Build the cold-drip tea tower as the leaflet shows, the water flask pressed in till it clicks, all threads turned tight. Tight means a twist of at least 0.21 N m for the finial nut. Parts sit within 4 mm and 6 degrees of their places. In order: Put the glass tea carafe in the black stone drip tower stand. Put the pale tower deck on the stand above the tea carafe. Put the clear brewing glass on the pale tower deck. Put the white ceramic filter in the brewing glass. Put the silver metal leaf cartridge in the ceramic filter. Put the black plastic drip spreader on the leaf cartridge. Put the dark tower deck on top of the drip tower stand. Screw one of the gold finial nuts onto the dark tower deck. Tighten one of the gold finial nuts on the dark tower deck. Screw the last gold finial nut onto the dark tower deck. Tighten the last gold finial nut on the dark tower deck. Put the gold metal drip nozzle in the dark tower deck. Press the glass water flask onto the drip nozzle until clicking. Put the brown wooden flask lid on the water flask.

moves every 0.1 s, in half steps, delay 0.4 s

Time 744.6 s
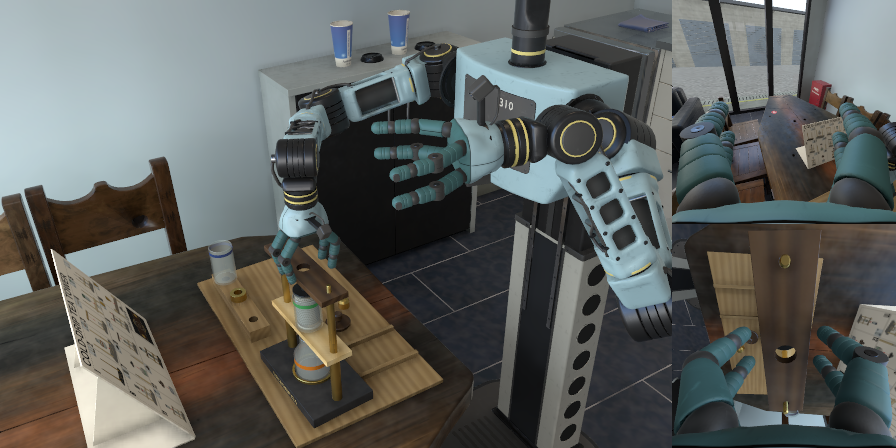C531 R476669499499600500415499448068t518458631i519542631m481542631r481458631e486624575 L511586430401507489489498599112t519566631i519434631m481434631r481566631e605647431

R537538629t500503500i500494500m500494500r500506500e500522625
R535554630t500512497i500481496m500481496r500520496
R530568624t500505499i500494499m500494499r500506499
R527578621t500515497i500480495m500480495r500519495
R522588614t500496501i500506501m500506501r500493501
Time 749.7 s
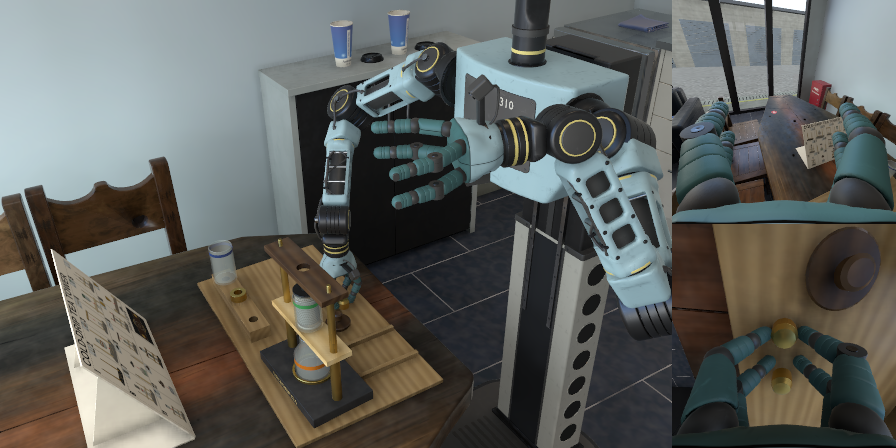C531 R488740566500600500414500449025t518480631i519521631m481518631r481483631e501643628 L511586430401507489489498599112t519566631i519434631m481434631r481566631e605647431

Rm500494498
hold
hold
R500486500500498500500
R502470498500494500500
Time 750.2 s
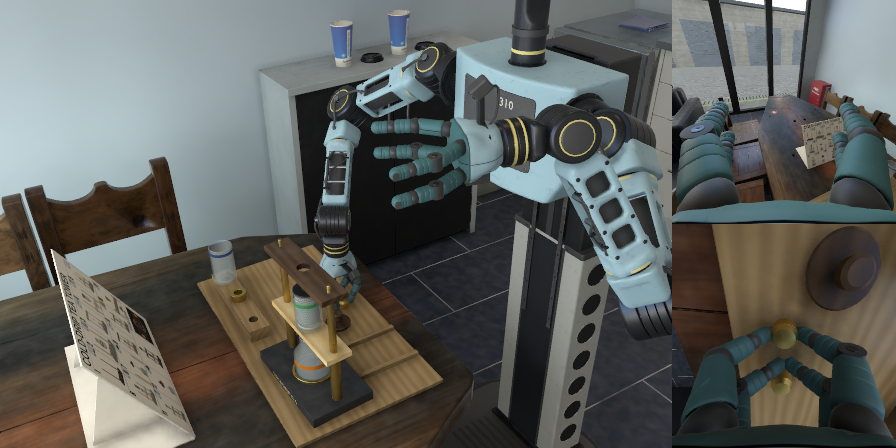C531 R488740566500600500414500449022t518482630i519519631m481507627r481495626e501643628 L511586430401507489489498599112t519566631i519434631m481434631r481566631e605647431

R506448489500476500500
R512430477500456500500
R518410461500428500500
R522394448500408500500
R524384440500392500500e469468478
R525380433502384500500e464470467
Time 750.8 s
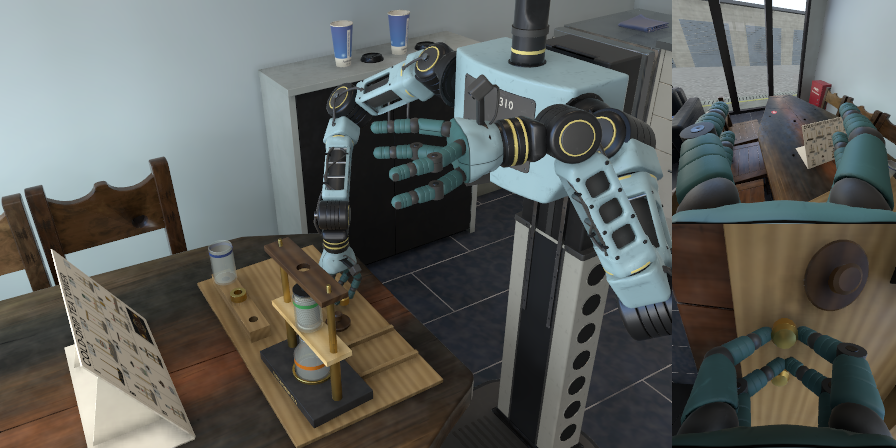C531 R488736565500600500418500443022t519482630i519520631m481507627r481495626e501642629 L511586430401507489489498599112t519566631i519434631m481434631r481566631e605647431

R524378430502380500500e460468457
R523378426502378500500
R523380424502378500500
R522382422502378500500
R520386418502378500500
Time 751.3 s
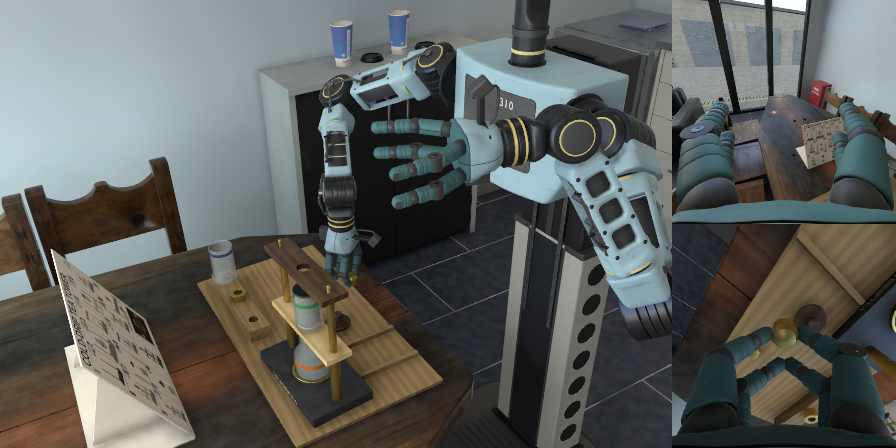C531 R492715554500600500468500405021t519482630i519520631m481507627r481495626e497636628 L511586430401507489489498599112t519566631i519434631m481434631r481566631e605647431

R517388417500378500500
R515392413500378498500
R514394409500378498500e470454404
R511398406500378500500
R508402402500378500500
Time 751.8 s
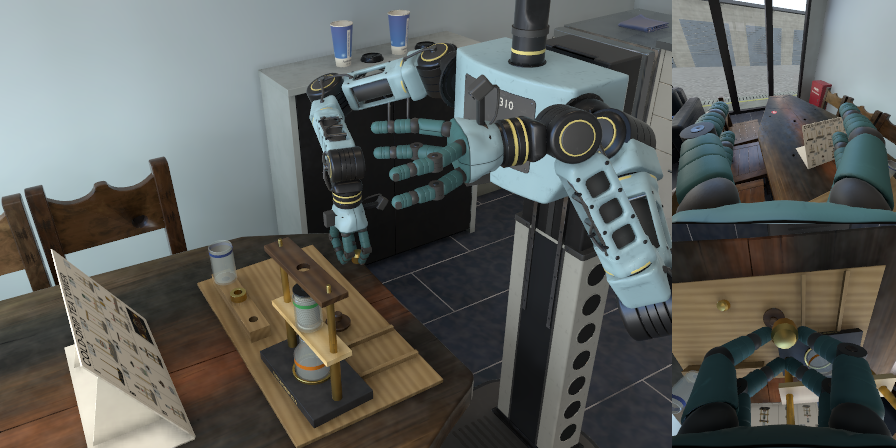C531 R496692539499600500549501413021t519482630i519520631m481507627r481495626e489631616 L511586430401507489489498599112t519566631i519434631m481434631r481566631e605647431

R505408399500378500500
R500414394500380500500
R497420388500380500500
R494426383498380500500
R488434376498380500500
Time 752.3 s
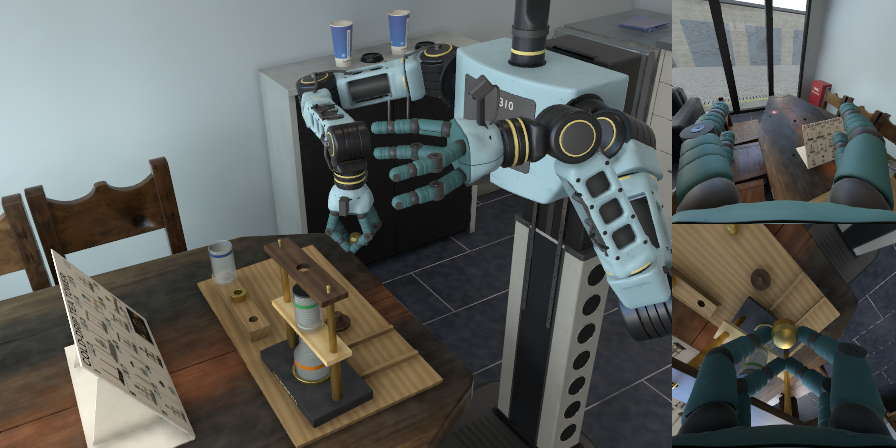C531 R498672520500600500597500477021t519482630i519520631m481507627r481495626e483622597 L511586430401507489489498599112t519566631i519434631m481434631r481566631e605647431

R484444373498384500500
R481466379498396500500
R482488393496412501500
R486520421496436501500
R487542448496456503500
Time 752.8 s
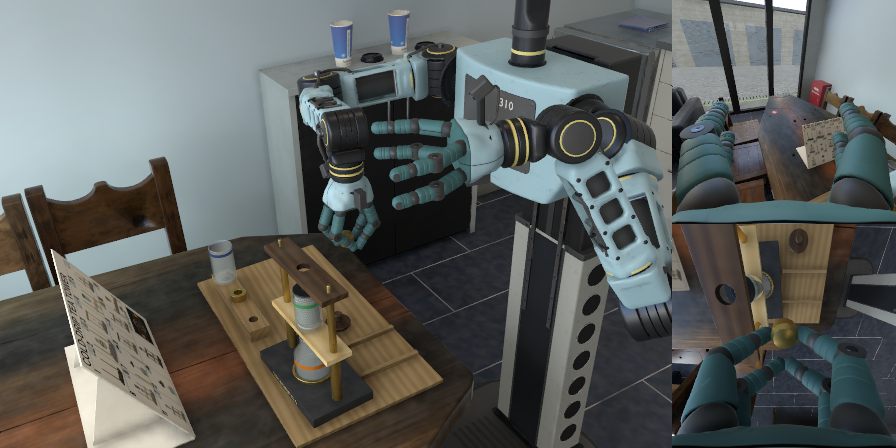C531 R497657497501600501583499555021t519482630i519520631m481507627r481495626e485614574 L511586430401507489489498599112t519566631i519434631m481434631r481566631e605647431

R492548473
R494540489
R498524500e500506502
hold
hold
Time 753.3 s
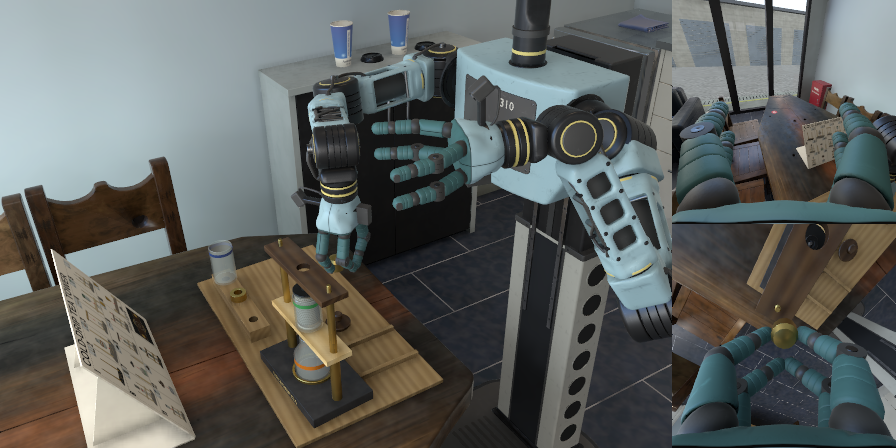C531 R494657479501600501545498589021t519482630i519520631m481507627r481495626e494611555 L511586430401507489489497599112t519566631i519434631m481434631r481566631e605647431

hold
hold
hold
hold
hold
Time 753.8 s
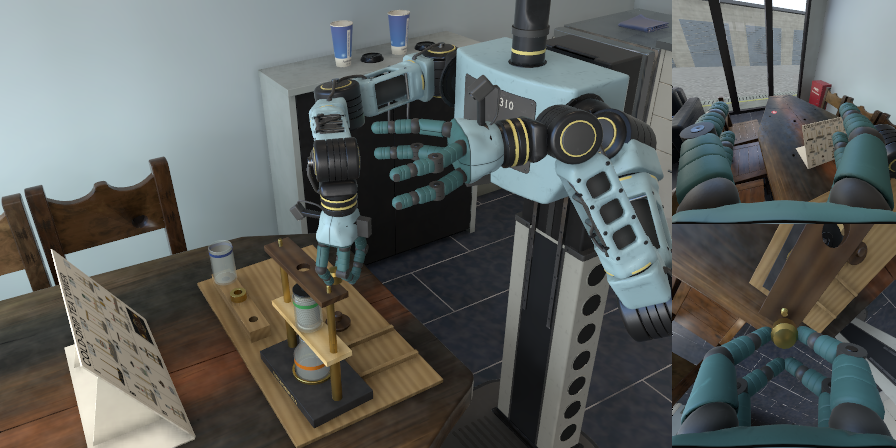C531 R493662478500600500543500590021t519482630i519520631m481507627r481495626e495613554 L511586430401507490489498599112t519566631i519434631m481434631r481566631e605647431

R501498504t500512496i500480492
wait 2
R499500504
R497502507
R495504507
R494504509
R492506510
R490506510
R489506508
R491506508
R493506508
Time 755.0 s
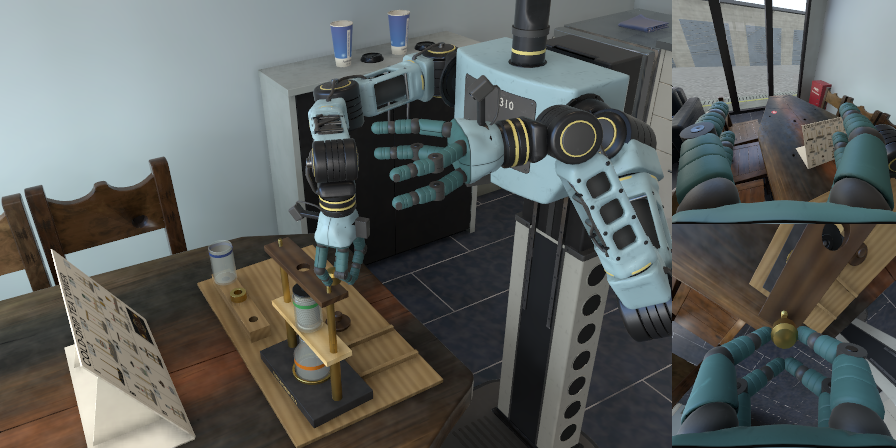C531 R492662478500600500543500590021t519482630i519519631m481507627r481495626e495613555 L511586430401507489489498599112t519566631i519434631m481434631r481566631e605647431

R497506507
R499508504
R501510504
R501512504
R503512504
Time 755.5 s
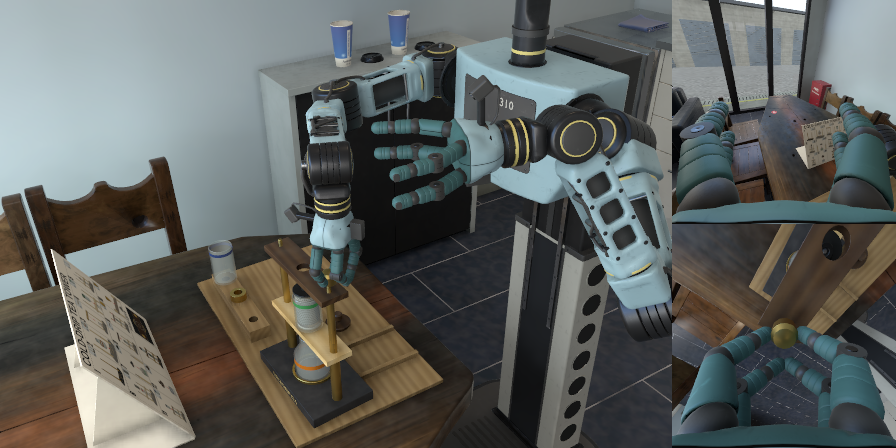C531 R490664479500600500543500590021t519482630i519519631m481507627r481495626e494614556 L511586430401507489489498599112t519566631i519434631m481434631r481566631e605647431

R501512504
R501510504
R501508504
hold
hold
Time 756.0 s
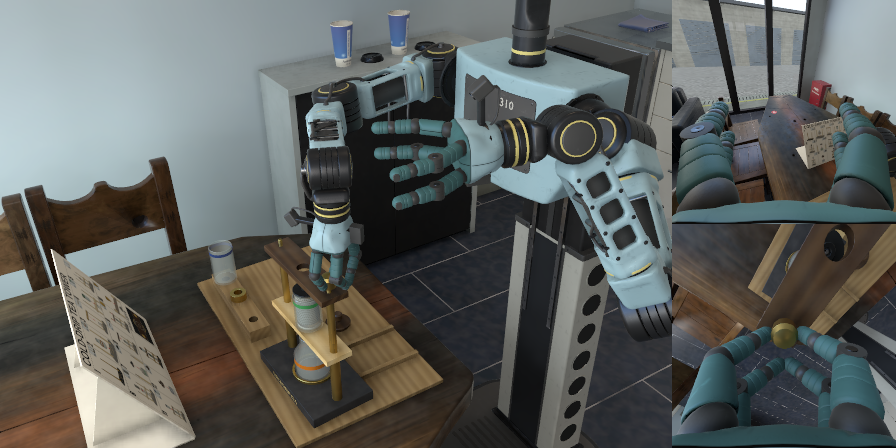C531 R490666480500600500543500590021t519482630i519519631m481507627r481495626e494615556 L511586430401507489489498599112t519566631i519434631m481434631r481566631e605647431

R500500500500522500500
R497500496500548500500
R492500493500588500500
R488500490498618500500
R484500491498642500500
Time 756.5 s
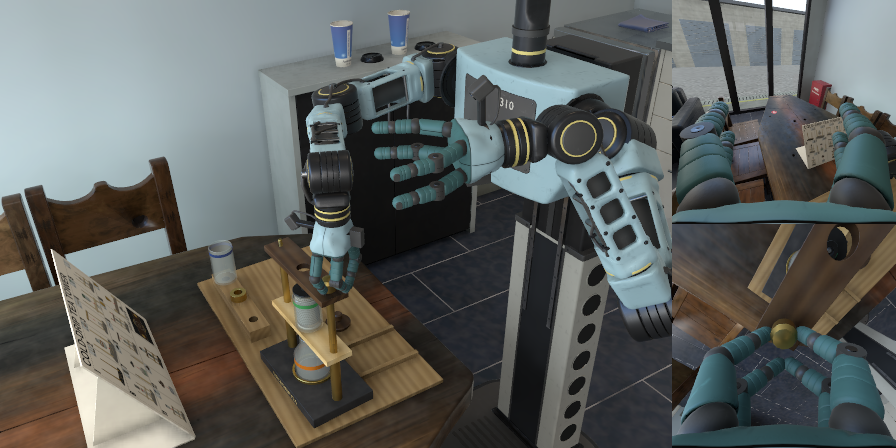C531 R490668480500600500543500590021t519482630i519519630m481507627r481495626e494616556 L511586430401507489489498599112t519566631i519434631m481434631r481566631e605647431

R480500494498652500500e509502486
R479500498500656500500e509498492
R478500505500656500500
R479500508500656500500
R481500514498656500500
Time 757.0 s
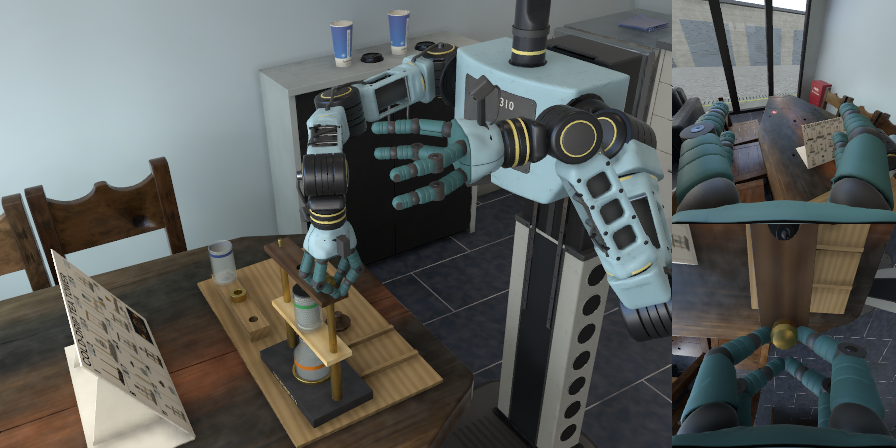C531 R488668478500600500590500544021t518482630i519519630m481507627r481495626e495617554 L511586430401507489489498599112t519566631i519434631m481434631r481566631e605647431

R483500518498658502500
R486500521500658502500e493508514
R491500524500658500500e489506517
R495500526500656500500e488506523
R499500527498656500500
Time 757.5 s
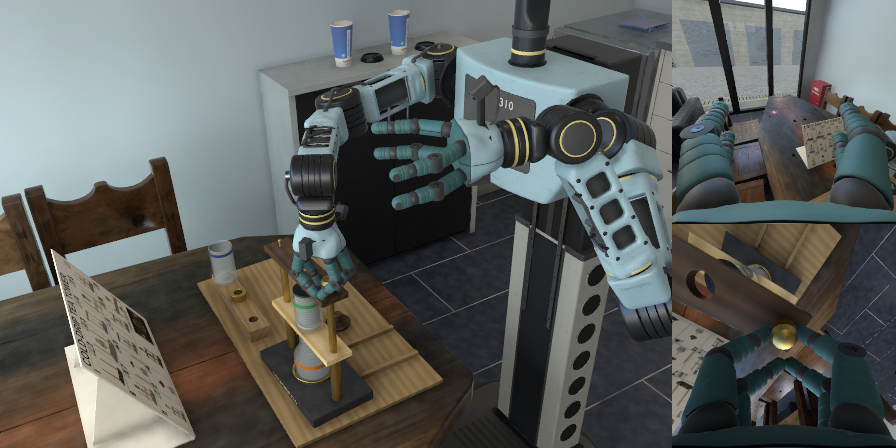C531 R483668478500600500582500443021t518482630i519519630m481507627r481495626e496617554 L511586430401507490489498599112t519566631i519434631m481434631r481566631e605647431

R506500527498656500500
R512500526498658500500
R515500523500658500500
R518500519500658500500e497516513
R522500516500656500500e498514509
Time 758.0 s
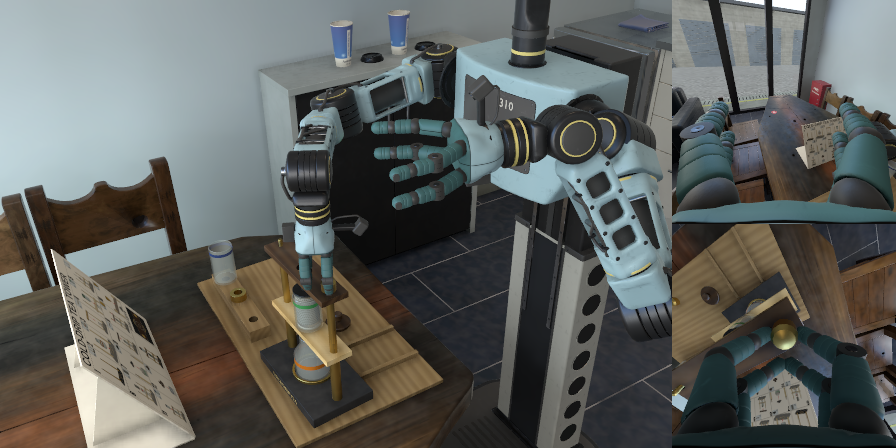C531 R482668482499600500490500400021t518482630i519519630m481507627r481495626e493619557 L511586430401507490489498599112t519566631i519434631m481434631r481566631e605647431

R523500512500656500500e500512508
R524500507500656500500
R525500501498656500500
R524502497498658500500
R523502491498658500500
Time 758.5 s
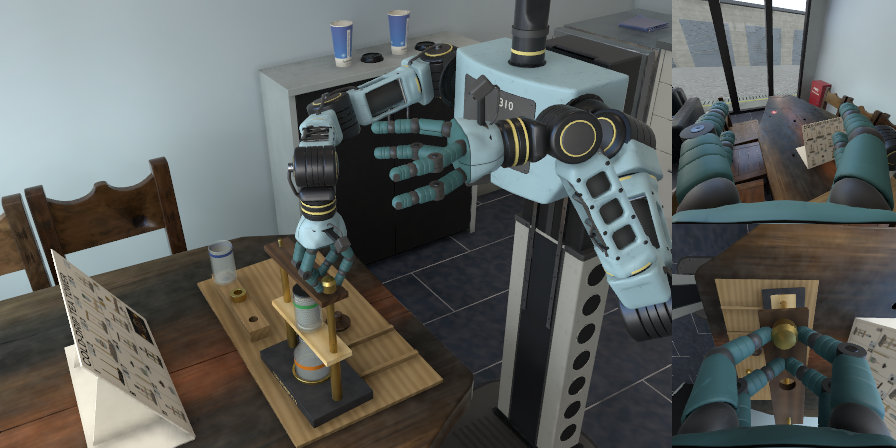C531 R484668486499600500408499460021t518482630i519519630m481507627r481495626e492622561 L511586430401507490489498599112t519566631i519434631m481434631r481566631e605647431

R518502488500654500500t500509497i500485495m500496498r500504498e516514478
R514502489500632500500t500503499i500495498m500499499r500501499e514510481
R510500490500600500500t500499500i500501500m500501500r500499500e511504483
R505500497500550500500t500497500i500503500m500503500r500497500
R501500504500498500500t500495500i500505500m500505500r500495500
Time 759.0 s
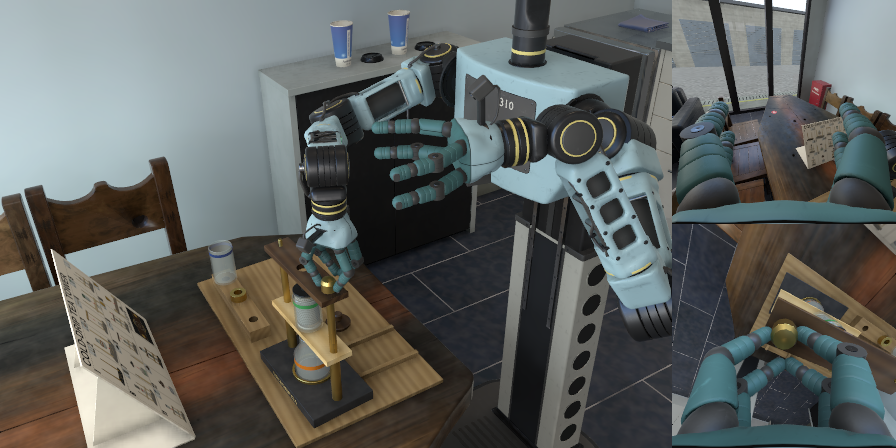C531 R489668485499600500421499561021t518482630i519519630m481507627r481495626e493626561 L511586430401507489489498599112t519566631i519434631m481434631r481566631e605647431

R496500511500440500500t500493500i500506500m500512502r500487503
R491498516500394500500t500496500m500513503r500486504
R487498517500362500500i500501500m500512503r500487503
R481498516500346498500r500491502e487480515
R478498513500340500500e488478513
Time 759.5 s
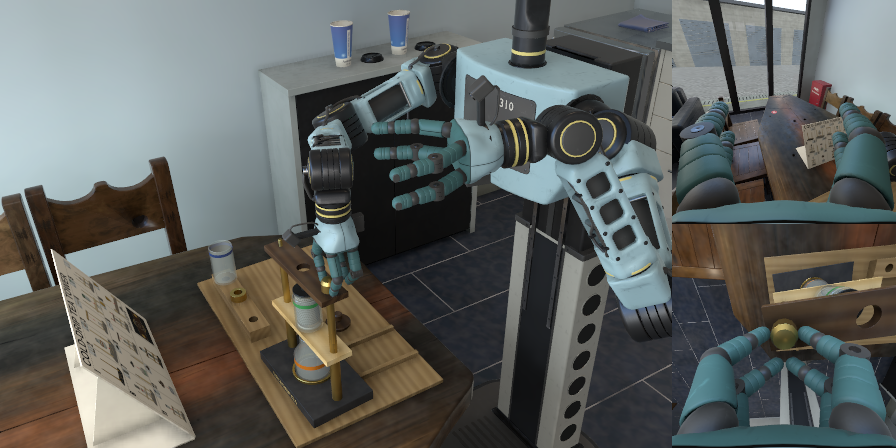C531 R490668483499600501457499590030t518477631i519523631m481511627r481491626e495627559 L511586430401507489489498599112t519566631i519434631m481434631r481566631e605647431

R477498509500338498500m500503501r500497501e491476506
R477498505500338500500
R477498499500338500500
R478500492500336500500
R483498487500336500500
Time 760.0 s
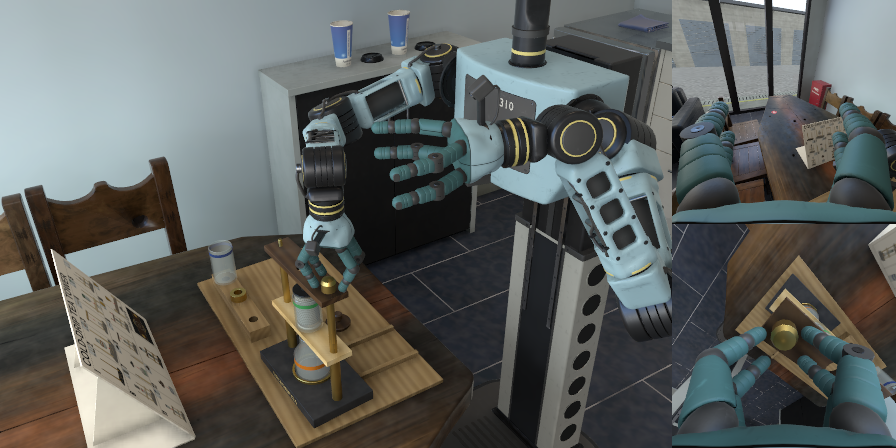C531 R487668486499600500402499519035t518474631i519526631m481524630r481476630e492625561 L511586430401507490489498599112t519566631i519434631m481434631r481566631e605647431

R487498484500336500500
R490498482500336500500e512480471
R495498478500336500500e514476470
R499498478500338500500
R508498478500338500500
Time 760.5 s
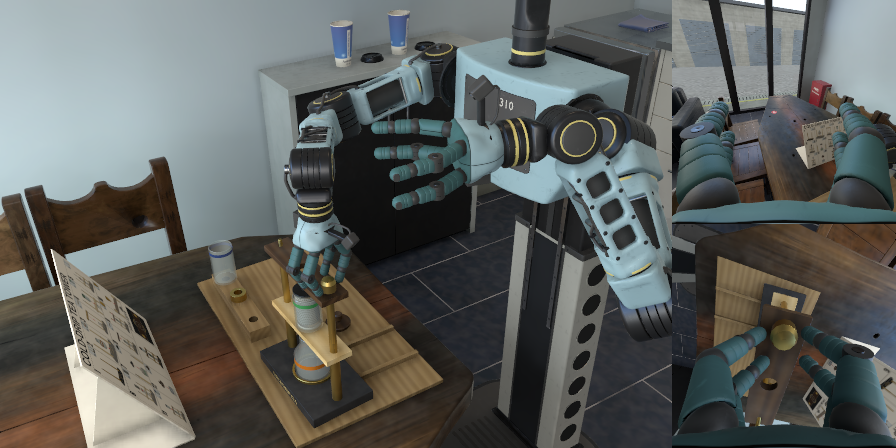C531 R483668484500600500439500421035t518474631i519525631m481525631r481475631e492621561 L511586430401507489489498599112t519566631i519434631m481434631r481566631e605647431

R512498481498338500500
R517498484498336500500
R522498487498336500500
R525498491500336502500e508488490
R526500497500336502500
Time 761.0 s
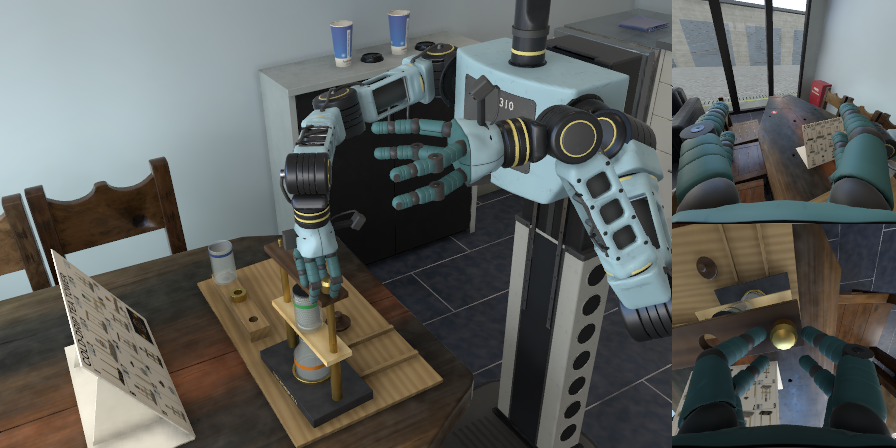C531 R482668480500600501544500410035t518474631i519525631m481525631r481475631e495618556 L511586430401507489489498599112t519566631i519434631m481434631r481566631e605647431

R527498503500336502500
R526498509500336500500
R524498515500338500500
R521500520502340500500t500505500i500495500m500495500r500505500
R517500521502354500500t500511500i500489500m500489500r500511500e490496512
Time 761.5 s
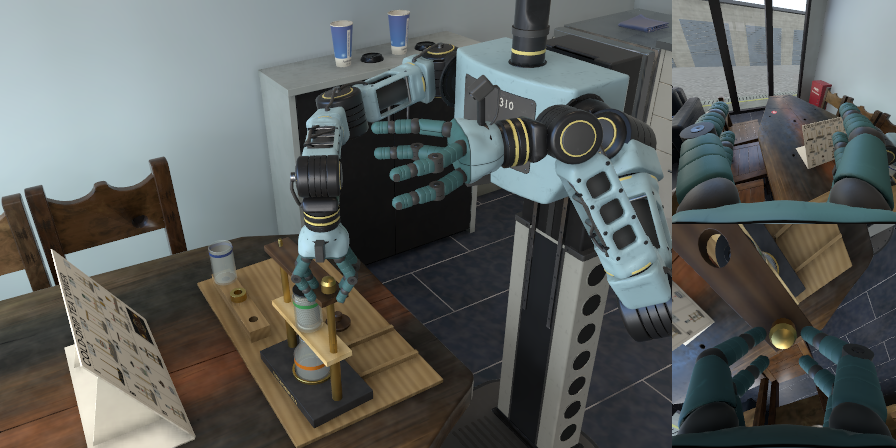C531 R486668477499600500600501500035t518474631i519525631m481525631r481475631e496616553 L511586430401507489489498599112t519566631i519434631m481434631r481566631e605647431

R512500520502374500500t500502500i500499500m500498500r500501500e491494514
R507498515500416498500t500504499i500493498m500493498r500507498
R504498509500454498500t500508497i500486495m500488495r500512495
Rt500511496i500481493m500483493r500518493
R501498504t500508497i500486495m500490496r500511496
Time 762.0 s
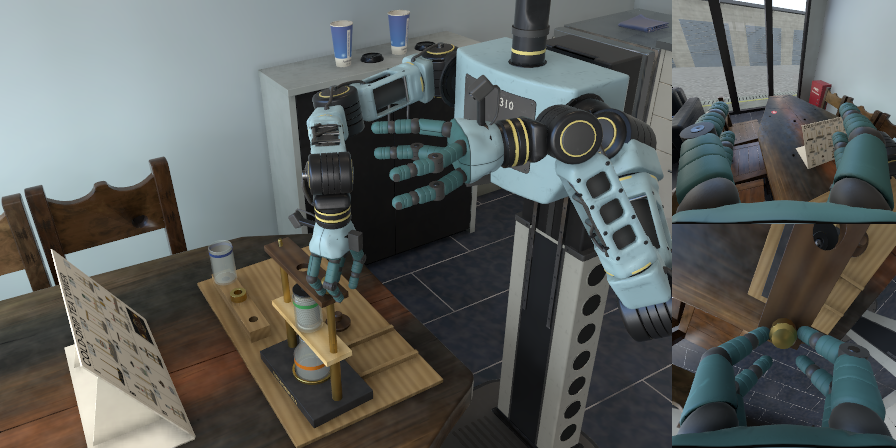C531 R490668479499600500549500587025t518480631i519520631m481520631r481481631e494617556 L511586430401507490489498599112t519566631i519434631m481434631r481566631e605647431

Rt500506498i500490497m500499500r500501500
Rt500504500i500492498m500504503r500495503
R500498502500512500500t500504499
R500498498500534500500
R496500493500570502500
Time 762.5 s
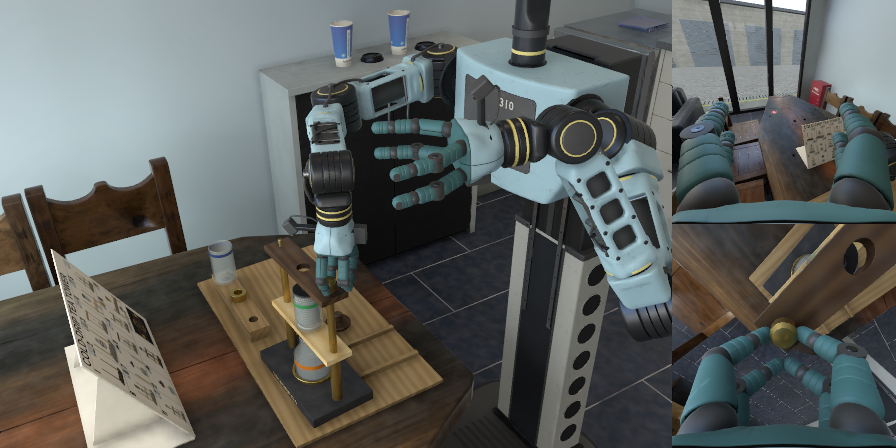C531 R491668481500600500522500598022t518481630i519519630m481507626r481493626e493616557 L511586430401507489489498599112t519566631i519434631m481434631r481566631e605647431

R491498488498608502500
R487498484498638502500t500506498i500490497m500499499r500501499
R481498486498654500500t500507498i500488496m500497498r500503498e514498481
R478498490498660500500t500508498i500486496m500495498r500505498
R474498495500662500500t500509497i500484494m500495497r500506497
R474500501500662500500t500510497i500482494m500494498r500506498
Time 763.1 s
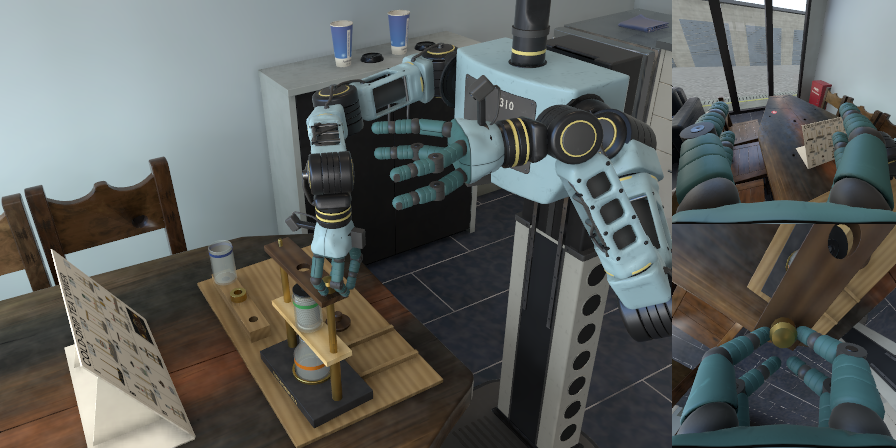C531 R490668479500600501550500587023t518480630i519520631m481511629r481489629e494616556 L511586430401507489489498599112t519566631i519434631m481434631r481566631e605647431

R475500507500662500500t500511496i500480492m500494497r500507497
R476498513498662502500e496502503
R479498519500662502500e494500509
R483498524500662502500
R487498527500662500500
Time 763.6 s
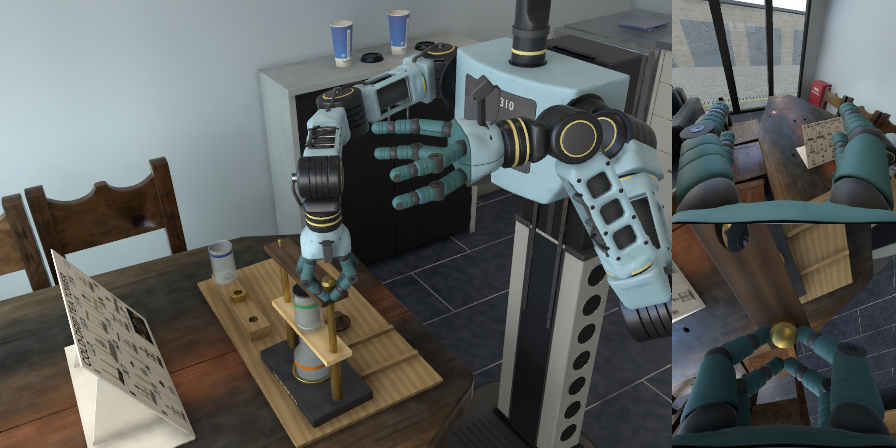C531 R486668477500600500600500499022t518481630i519519631m481507626r481493627e497617553 L511586430401507489489498599112t519566631i519434631m481434631r481566631e605647431

R492498530498662500500
R498498531498664500500
R504498530498664500500e485510526
R510498529500664500500
R516498527500662500500
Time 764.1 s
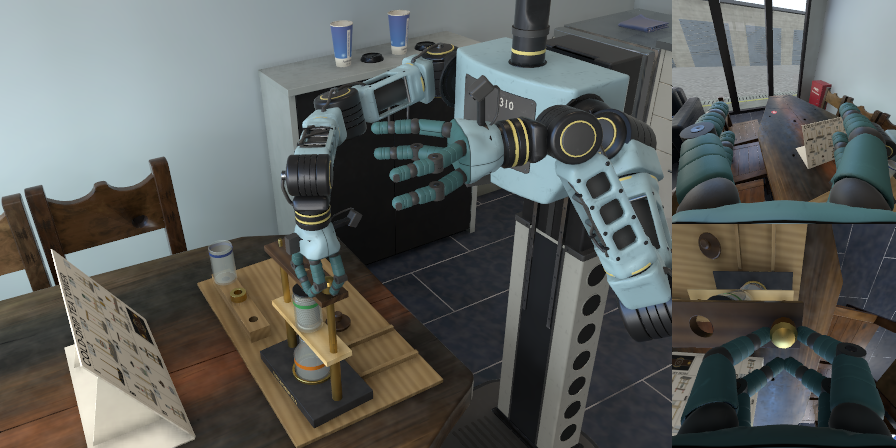C531 R482668479500600501544501410021t518481630i519519631m481506626r481494626e495618555 L511586430401507490489497599112t519566631i519434631m481434631r481566631e605647431

R519498523500662500500
R524498517500662500500
R527500513498664498500e499520506
R528500506498664498500e502518502
R529500500498664500500e505514495
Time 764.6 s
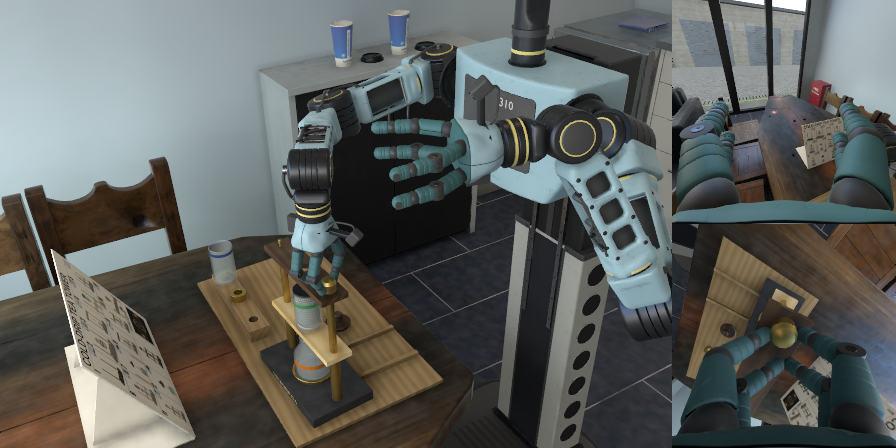C531 R482668485499600500440500420021t518481630i519519631m481506626r481494626e492620561 L511586430401507490489498599112t519566631i519434631m481434631r481566631e605647431

R525498495500662500500
R524498489500662500500
R520498488500648500500t500506499i500490497m500497499r500503499
R514498487500624500500t500499500i500499500m500501500r500501500
R509498492498580500500t500498500i500502500m500502500r500498500
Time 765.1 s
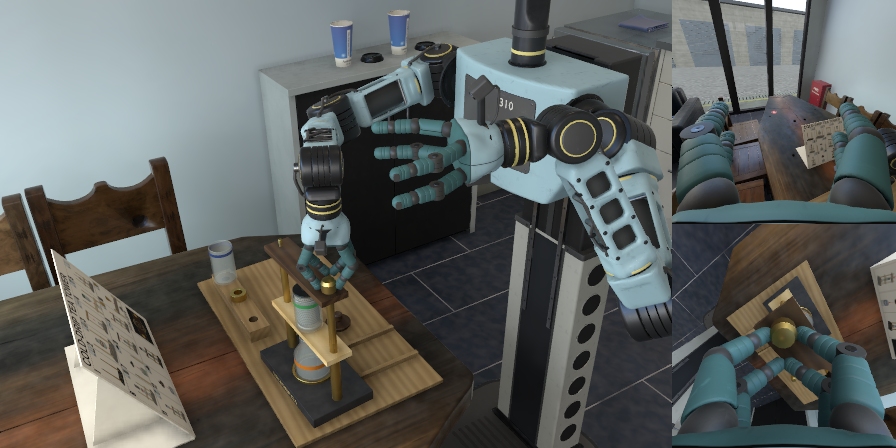C531 R487668486499600500402499518021t518481630i519519631m481506626r481494626e492624562 L511586430401507490489498599112t519566631i519434631m481434631r481566631e605647431

R504500499498528500500t500496500i500504500m500504500r500496500
R500500508500470500500t500494500i500506500m500511502r500488502
R493500516500416500500t500494500i500506500m500513503r500486503e490488512
R488498519500376500500t501498500i500503500m500513503r500487503e486482519
R481498518500352500500r500491503e485478517
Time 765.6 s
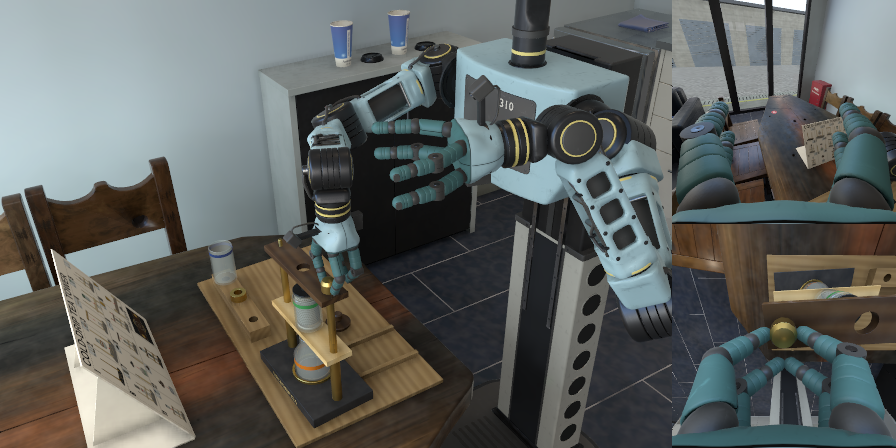C531 R490668484500600501456499590025t518479631i519520631m481508627r481493627e494627559 L511586430401507489489498599112t519566631i519434631m481434631r481566631e605647431

R477498515500342500500m500506502r500494502e488480513
R474498512500338500500e491480506
R475498505500338500500e494480501
R475498499500338500500
R478498492502336500500m500501500
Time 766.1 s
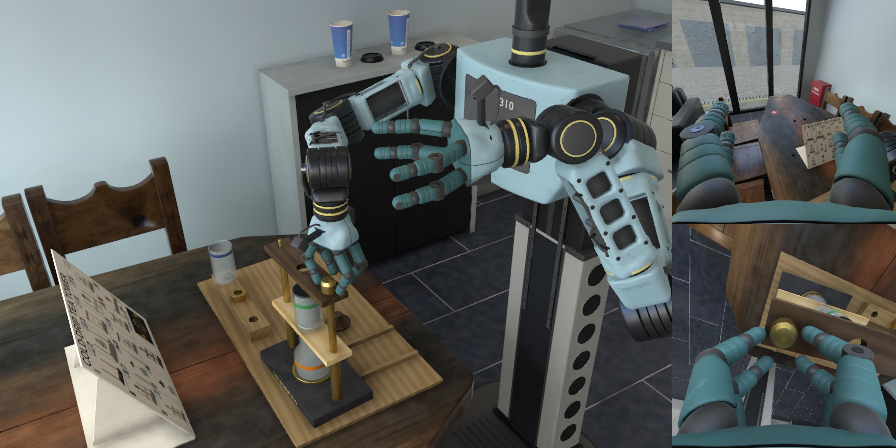C531 R489668486499600500418499557036t519474631i519526631m481522630r481478630e493626561 L511586430401507489489498599112t519566631i519434631m481434631r481566631e605647431

R479498488500336500500
R484498483500336500500
R488498480500338500500
R493496477500336500500e516480468
R499498478500336500500e516480470
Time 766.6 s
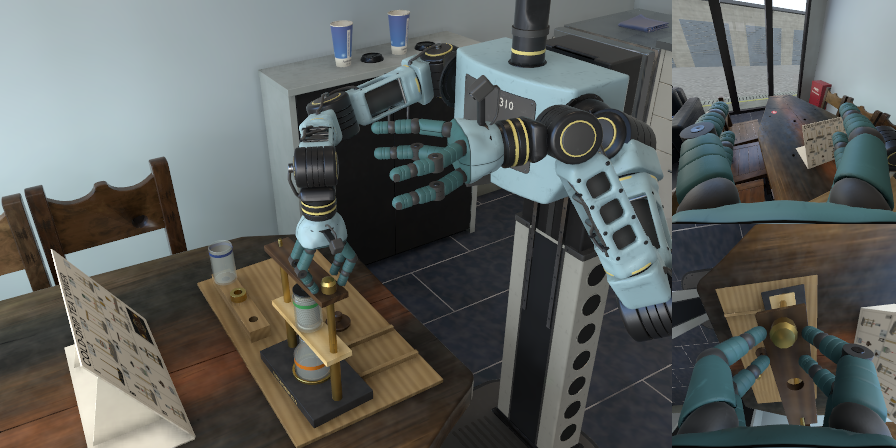C531 R484668486500600500412500453035t519474631i519526631m481525631r481475631e491622562 L511586430401507489489498599112t519566631i519434631m481434631r481566631e605647431

R506498478500336500500e517482472
R510498480500338500500e517488474
R516498480500338500500e517490476
R521498485500336500500e513490483
R524498489500336500500
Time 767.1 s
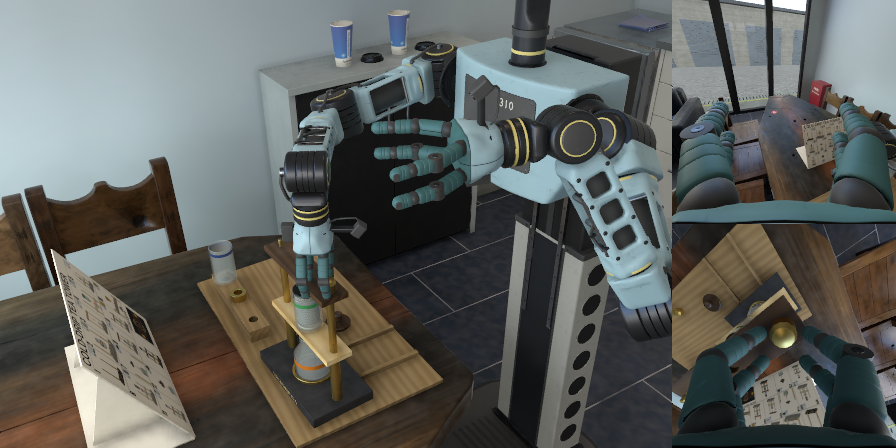C531 R481668481500600500503500400035t519474631i519526631m481526631r481475631e494619557 L511586430401507489489498599112t519566631i519434631m481434631r481566631e605647431

R526498497498336500500
R527498501500336500500
R526498507500338500500
R525498513500338500500e492494510
R522498518500338500500
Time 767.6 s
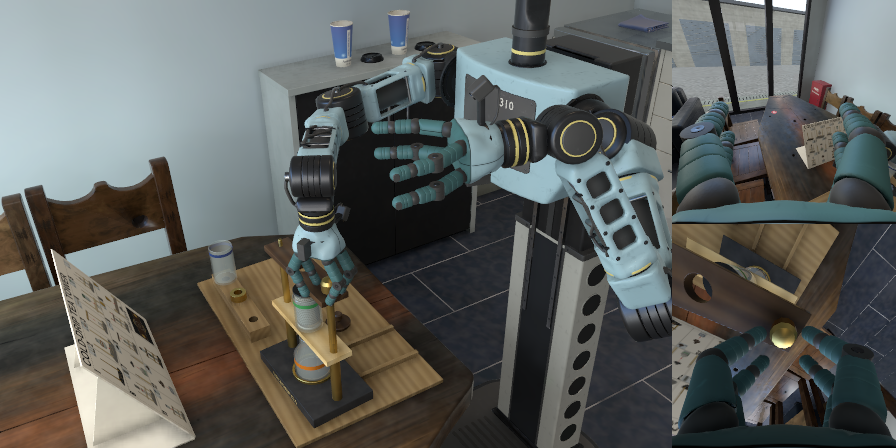C531 R484668477500600501591500458035t519474631i519526631m481526631r481475631e496616553 L511586430401507489489498599112t519566631i519434631m481434631r481566631e605647431

R519498521500346500500t500511501i500488500m500489500r500505500
R515500521500360500500
R510500518500394500500t500507500i500493500m500495500r500506500
R507500513500434500500t500500499i500500499m500495500r500506500
Ri500500499r500505500
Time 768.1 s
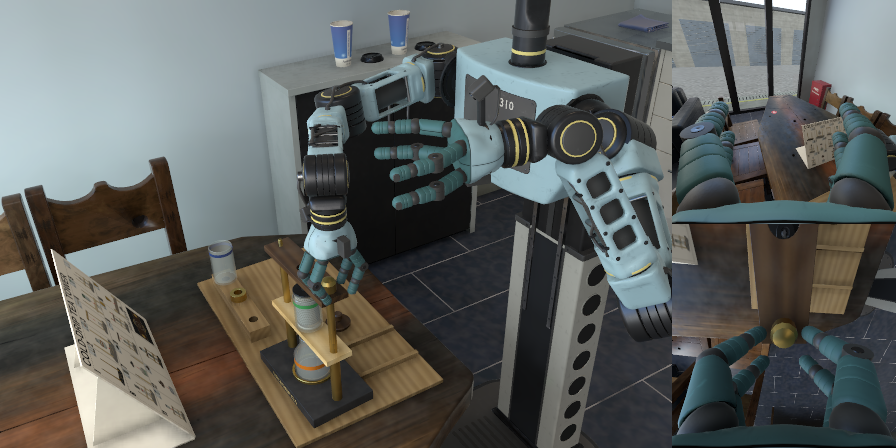C531 R489668478499600500578500562035t519474631i519526631m481526631r481475631e495616555 L511586430401507490489498599112t519566631i519434631m481434631r481566631e605647431

Rt500506499i500493498m500496499r500504499
Rt500511497i500485496m500490496r500509496
Rt499515495i500478492m500484492r500515493
R501498504500504498500t499516494i500477491m500484492r500515493
R500498500500524498500i500478491m500490495
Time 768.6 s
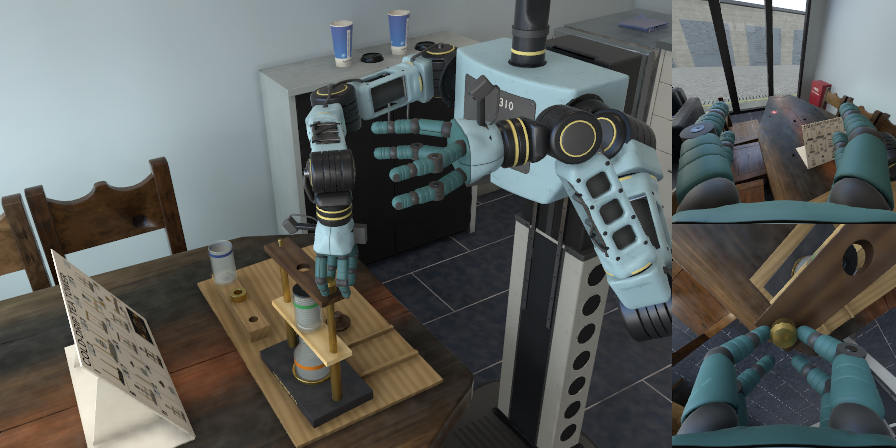C531 R490668481499600500522500598025t519480631i519521631m481516631r481483631e493616558 L511586430401507490489498599112t519566631i519434631m481434631r481566631e605647431

R499498496500550500500r500507497
R496498491500590500500
R491498488500624500500e514494477
R485498487500648500500
R481498490500658500500
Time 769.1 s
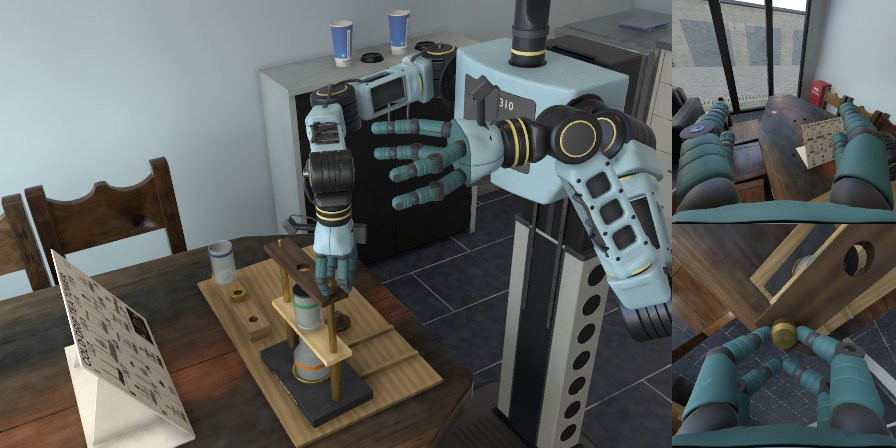C531 R490668480500600500523500597021t518482631i519519631m481505626r481493627e493616558 L511586430401507489489498599112t519566631i519434631m481434631r481566631e605647431

R478498494498662502500
R477498499498662502500
R477498505500664502500
R478498511500664500500e500500502
R481498516500664500500
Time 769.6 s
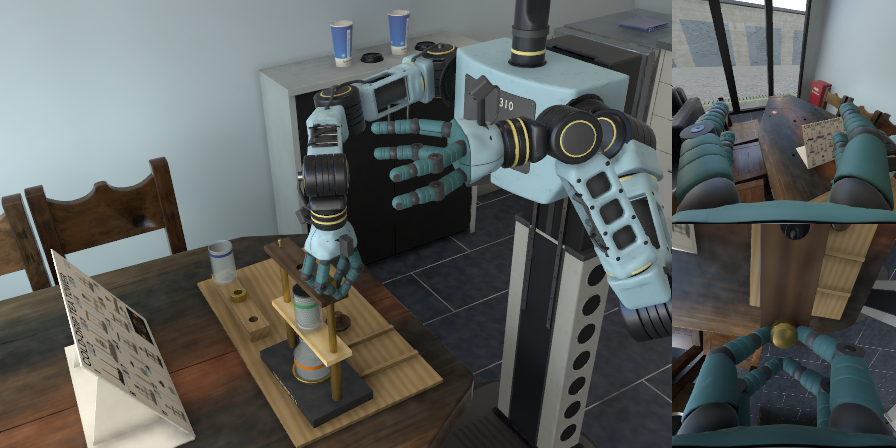C531 R488668478500600500585500552021t518482631i519519631m481505626r481493627e495616554 L511586430401507489489498599112t519566631i519434631m481434631r481566631e605647431

R484498520498664500500
R486498523498664500500
R491498526500662500500
R497498527500662500500i499478491e488508523
R502498528500662500500t501514495i498478491
